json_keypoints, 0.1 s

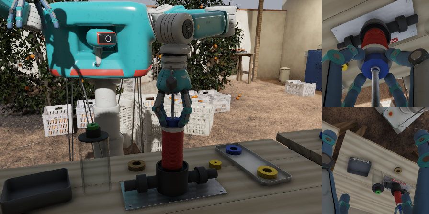R 351 -114 427, -1 0 -100, 0 100 0, 126, tips 0 -73 123, 72 0 123, 0 72 123, -72 0 123. L 548 315 194, -1 -1 -100, 67 -74 0, 44, tips 0 29 123, 28 0 123, 0 -29 123, -28 0 123. Base. Camera 1150 318 386, -97 -5 -26, -5 100 0
{"right": {"points": [352.4, -114.5, 546.6, 351.3, -187.4, 426.6, 351.3, -41.3, 426.7], "thumb": [0.0, -72.5, 123.2], "index": [72.4, 0.0, 123.3], "middle": [0.0, 72.4, 123.3], "ring": [-72.4, 0.0, 123.3]}, "left": {"points": [548.9, 316.2, 313.6, 569.0, 291.5, 193.6, 526.0, 338.9, 193.7], "thumb": [0.0, 28.6, 122.8], "index": [28.2, 0.0, 122.8], "middle": [0.0, -28.8, 123.0], "ring": [-28.4, 0.0, 123.2]}, "base": [0.0, 0.0, 0.000]}

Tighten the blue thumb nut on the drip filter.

{"right": {"points": [352.5, -114.5, 546.6, 351.3, -187.4, 426.5, 351.4, -41.3, 426.7]}, "left": {"points": [549.5, 316.2, 314.1, 563.8, 296.6, 194.1, 532.1, 333.8, 194.2], "thumb": [0.0, 19.1, 122.8], "index": [18.7, 0.0, 122.8], "middle": [0.0, -18.8, 123.0], "ring": [-18.9, 0.0, 123.2]}, "base": [0.2, 0.0, 0.000]}
